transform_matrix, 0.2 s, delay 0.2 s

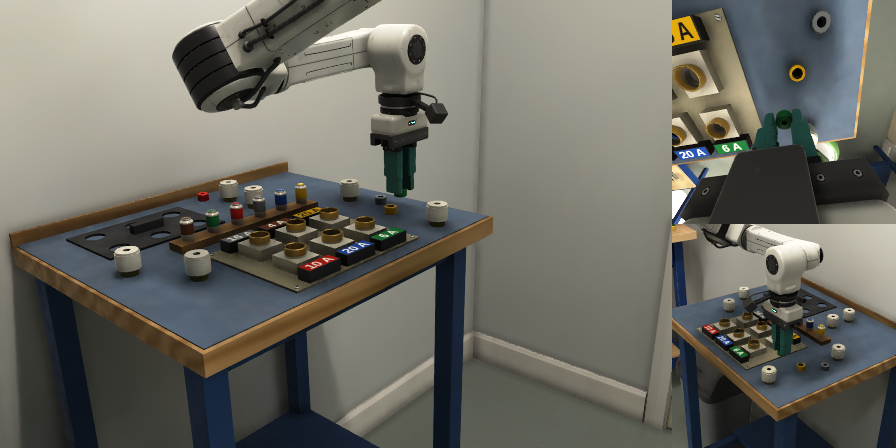R 452 -259 69, 0 -1 -100, -53 -85 1, 21. Base. Camera 334 826 373, 20 -93 -32, -98 -20 -3
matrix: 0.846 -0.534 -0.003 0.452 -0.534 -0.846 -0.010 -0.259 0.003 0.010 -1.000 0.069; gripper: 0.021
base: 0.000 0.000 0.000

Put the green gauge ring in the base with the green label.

matrix: 0.846 -0.534 -0.002 0.488 -0.534 -0.846 -0.005 -0.183 0.001 0.005 -1.000 0.080; gripper: 0.014
